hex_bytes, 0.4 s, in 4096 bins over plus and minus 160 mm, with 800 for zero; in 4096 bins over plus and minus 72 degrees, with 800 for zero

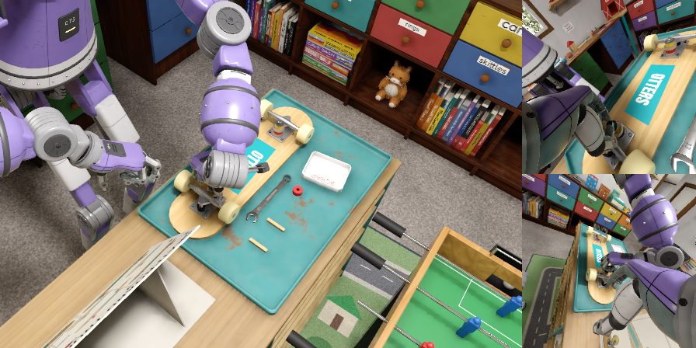R -198 789 566, 0 100 0, 92 0 40, 74, tips 15 2 124, 23 91 125, 6 91 125, -10 40 66. L -32 899 642, 1 100 0, 44 0 -90, 2, tips 18 -34 107, 19 -58 109, 6 -43 74, -10 -40 66. Base. Camera 967, 7 79 60, 100 -9 0

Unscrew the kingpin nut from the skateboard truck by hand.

8008008008008008003928008008008008008008008008008008008007F78188048037FF3C7FFC8047D77EE80282C7DE8028037DF8007F87E0800800800
